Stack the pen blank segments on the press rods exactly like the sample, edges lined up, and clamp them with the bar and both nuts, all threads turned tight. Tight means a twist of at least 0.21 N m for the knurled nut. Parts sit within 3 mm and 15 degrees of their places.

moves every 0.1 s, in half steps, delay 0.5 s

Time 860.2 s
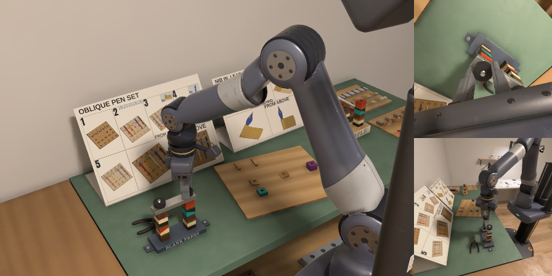C531 R477686488500600500481500402029e535578450

R502498500500504500509
hold
hold
R504500499500492500500
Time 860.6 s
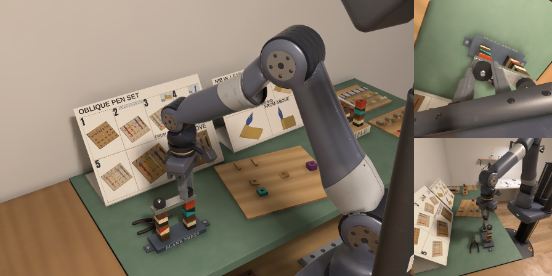C531 R477686488500600500468500405029e535578450

R504500499500456500500
R502498500500418500500
R502498500500402500500
R502498500500398500500
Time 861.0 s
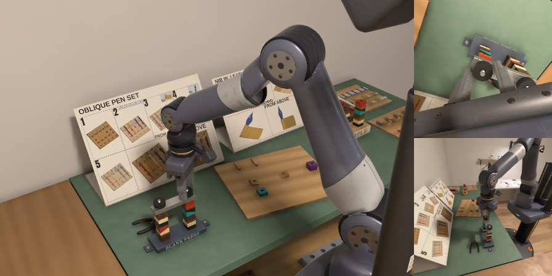C531 R477686488500600500466500406038e535578450

R502498502498396500500
R502498502498398500500
R502500500500398500500
R502500498500398500500
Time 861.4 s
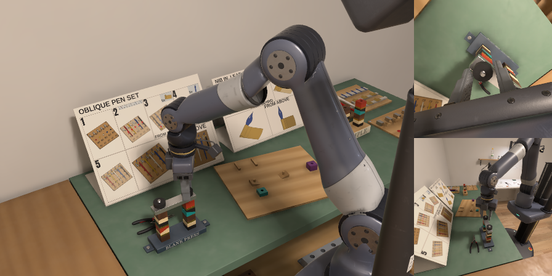C531 R477686488500600500508500400038e535578450

R502498500500398500500
R502498502500398500500
R502498500500396500500
R502498500500406500462
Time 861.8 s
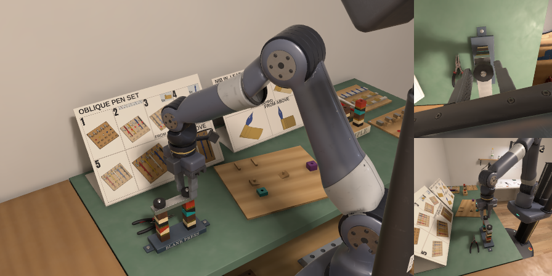C531 R477686488500600500576500435038e535578450

R502498500500440500500
hold
hold
R502500500500508500500
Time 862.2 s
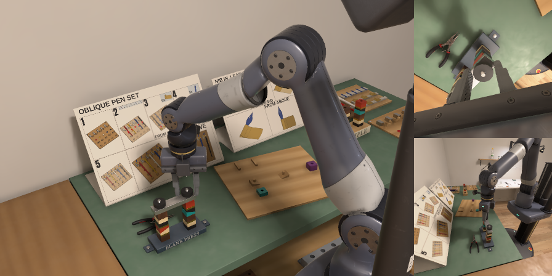C531 R477686488500600500600500508038e535578450

R502500500500544500500
R502500500500584500500
R502500500500602500500
R502500500500604500500
